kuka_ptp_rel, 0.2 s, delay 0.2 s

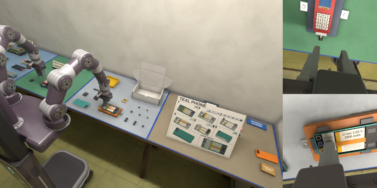R joints 11 30 29 98 1 23 -12, 427 -259 49, 0 0 -100, 0 -100 0, 0. L joints 20 13 33 99 0 36 -20, 398 314 135, -1 0 -100, 0 -100 0, 40. Torso joints 715. Base. Camera -344 -814 1008, 70 25 -67, 40 -91 8

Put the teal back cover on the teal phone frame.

R: PTP_REL {A1 0.03, A2 -0.77, A3 -0.22, A4 0.42, A5 -0.06, A6 0.45, A7 0.02}
R: GRIP(46.0)
